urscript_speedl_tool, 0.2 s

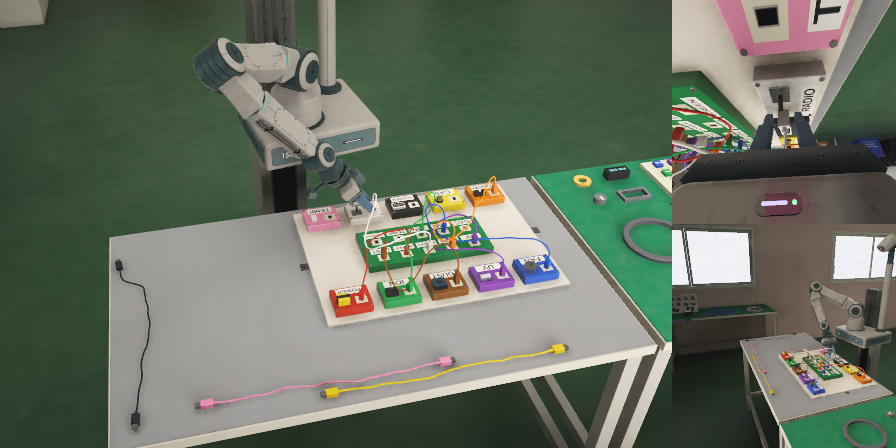R 88 1187 1598, 61 78 14, -23 1 97, 29. Base. Camera 1241, 0 62 79, 100 0 0

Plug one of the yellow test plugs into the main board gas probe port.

speedl(in_tool([0.003, -0.014, -0.109, -0.01, 0.02, 0.00]), a=5)
rq_move(187)
set_base([0.000, 0.000, 0.00])
